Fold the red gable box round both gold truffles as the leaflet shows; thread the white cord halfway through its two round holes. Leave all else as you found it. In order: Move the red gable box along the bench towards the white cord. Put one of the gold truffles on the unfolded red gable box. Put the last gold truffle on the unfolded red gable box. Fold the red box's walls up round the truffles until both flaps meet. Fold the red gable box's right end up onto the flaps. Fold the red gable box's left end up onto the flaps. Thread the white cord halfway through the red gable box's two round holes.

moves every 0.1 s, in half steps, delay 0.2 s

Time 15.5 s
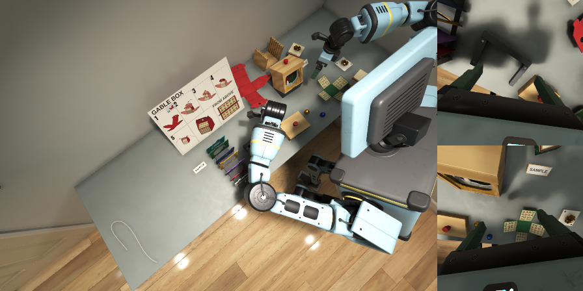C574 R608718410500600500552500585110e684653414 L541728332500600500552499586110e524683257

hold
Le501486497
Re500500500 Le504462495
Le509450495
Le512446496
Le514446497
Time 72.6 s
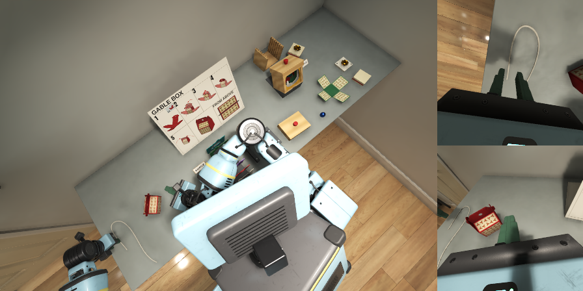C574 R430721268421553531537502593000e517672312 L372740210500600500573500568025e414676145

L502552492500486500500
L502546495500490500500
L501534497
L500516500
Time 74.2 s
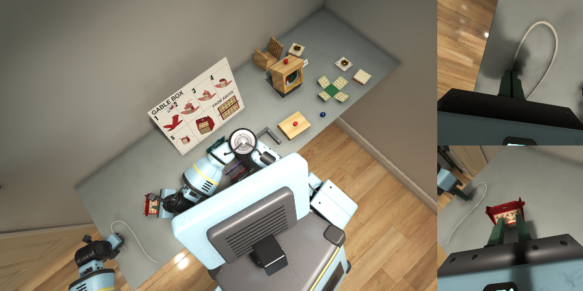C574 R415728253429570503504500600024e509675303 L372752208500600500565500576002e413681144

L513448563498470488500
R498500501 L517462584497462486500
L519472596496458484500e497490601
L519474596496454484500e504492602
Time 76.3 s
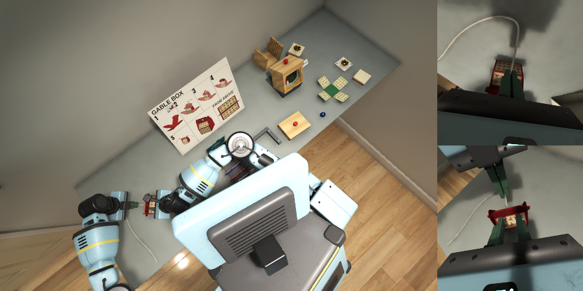C574 R411730252429571501501500600024e507677301 L395733251526597504500496600002e415673180

L518494500
R500500500 L521494500
L522494499
L522494499
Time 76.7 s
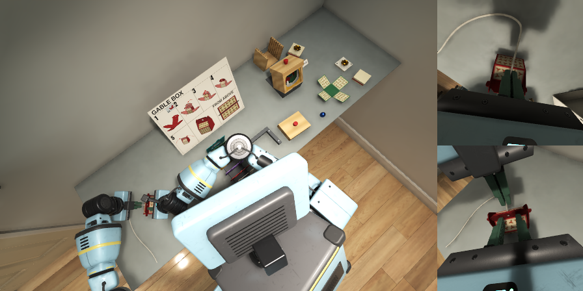C574 R409731252429571501501500600024e506678300 L399732250526597504500496600002e415671178

L521494500
hold
hold
hold
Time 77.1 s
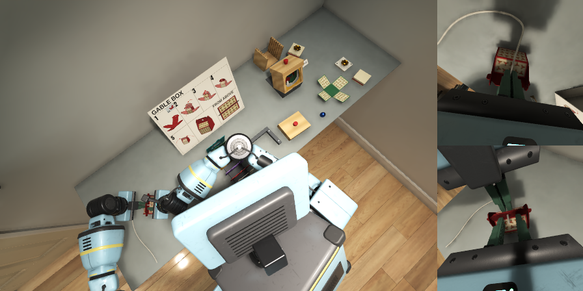C574 R409731252429571501501500600024e506678300 L404731250526597504500496600002e415670176

hold
R500500500500500500476 L502500499
hold
hold
hold
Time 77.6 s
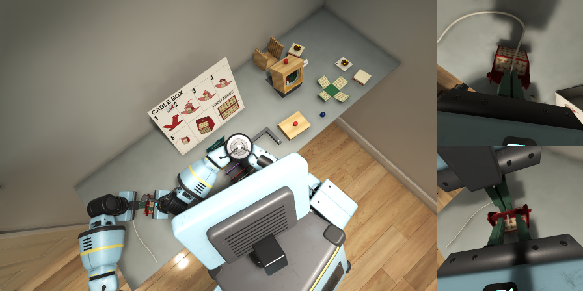C574 R409731252429571501501500600024e506678300 L404731250526597504500496600002e415670176

hold
hold
L500500500500500500518
hold
hold
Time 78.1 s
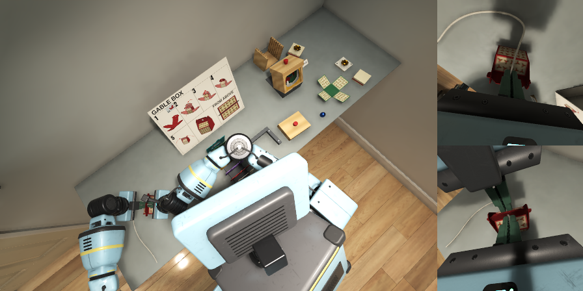C574 R409731252429571501501500600003e506678300 L404731250526597504500496600002e415670175

hold
R503500501 L497498499
R513500500 L491484500
R527500499499500498500 L479466500500500500512
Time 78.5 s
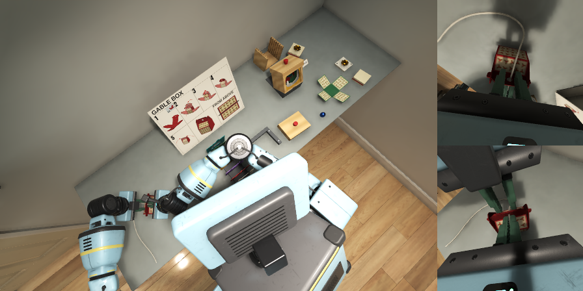C574 R409731252429571501501500600003e506678300 L404731250526597504500496600020e415670175

R539500502 L463440499
R547500503500500496500e517484520 L448418500500500500530
R549504499e516484517 L442410501
R549510499500500496500 L444414500500500500514
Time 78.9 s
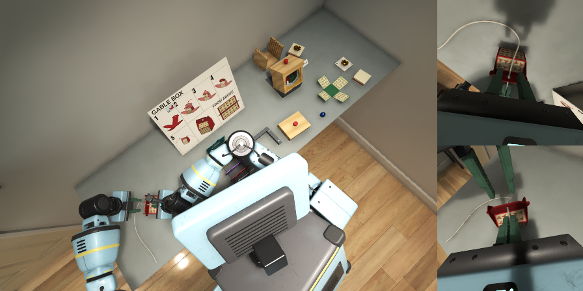C574 R415731252430571501501500600003e509677303 L399723250526597504500496600032e416668177

R550518501500500496500 L456434498
R553526501500500496500 L469456501
R555532501502500495500 L482478500
R555534501502500495500
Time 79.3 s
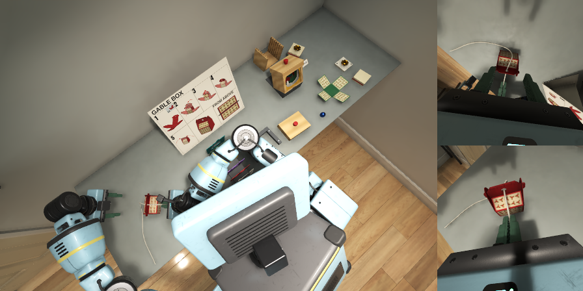C574 R426733251432573501501500600003e512675307 L388705250526596504500496600060e420665188

R556536500499500494500e513506516
R556538500499500494500
R555536501500500496500
R555536501500500496500
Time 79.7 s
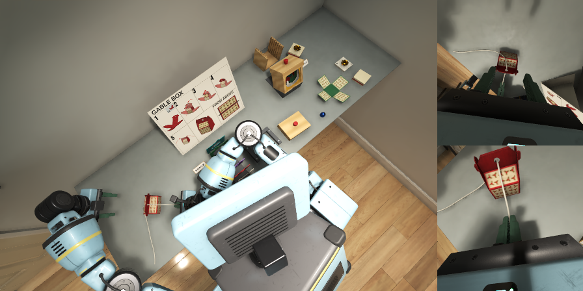C574 R438740251435576501501500600003e516677312 L386702250526596504500496600060e422665192

R546530501500500496500
R536522499
R521512500501500497500
R507504501501500497518
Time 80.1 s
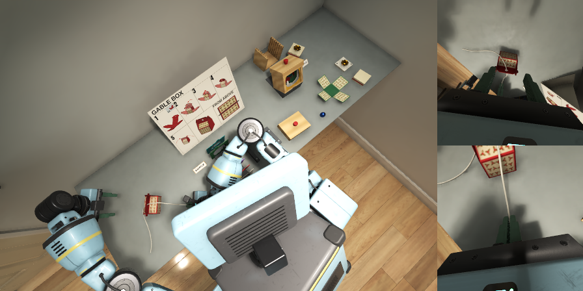C574 R450748251438578501501500600003e518681315 L386702250526597504500496600060e422665192

hold
hold
hold
R500500500500500500504
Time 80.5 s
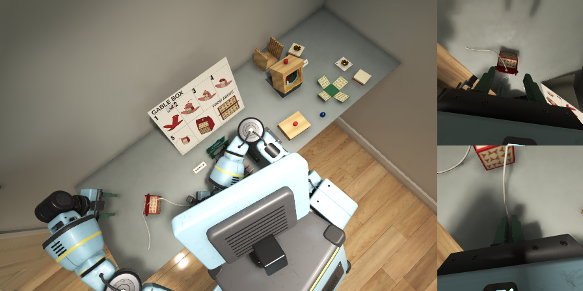C574 R452749251439579501501500600017e519681316 L386702250526597504500496600060e422665192

R500488500
R500472500500500500521e504476498 Le500500500
R500448500e511456499
R500428500500500500512e515450499
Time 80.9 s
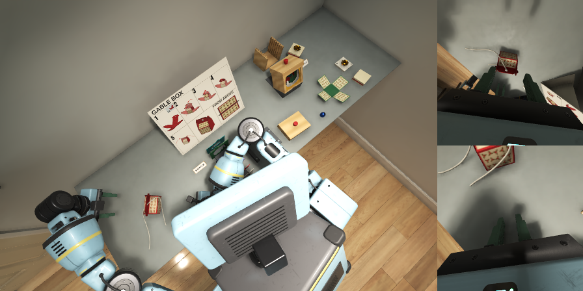C574 R452748251439579501501500600025e519681316 L385702250526597504500496600060e422665192

R500432500e515456499
R500452500
R500476500
R500492500
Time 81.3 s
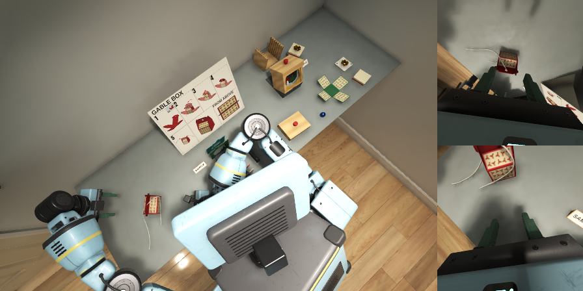C574 R452735251439579501501500600050e522671316 L386702250526597504500496600060e422665192

hold
hold
hold
hold
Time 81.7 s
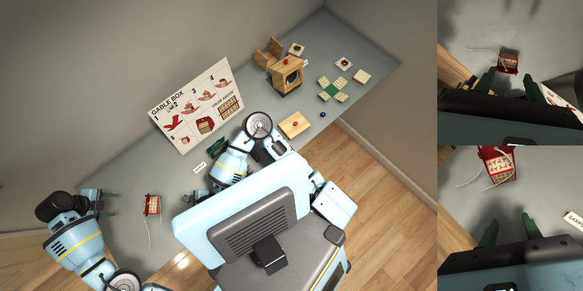C574 R452732251439579501501500600050e522669316 L386702250526597504500496600060e422665192

hold
hold
hold
hold
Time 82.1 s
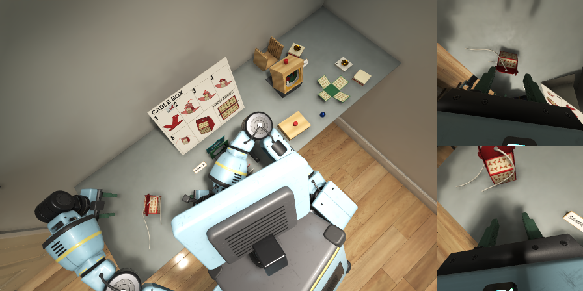C574 R452732251439579501501500600050e522669316 L386702250526597504500496600060e422665192

hold
hold
hold
hold
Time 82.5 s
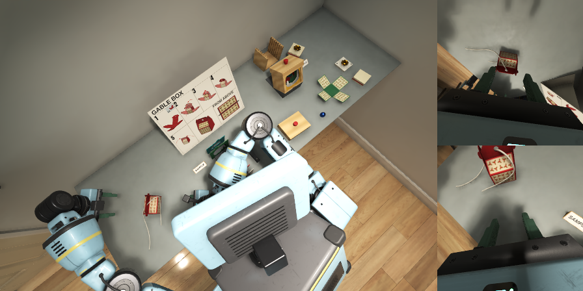C574 R452732251439579501501500600050e522669316 L386702250526597504500496600060e422665192

done
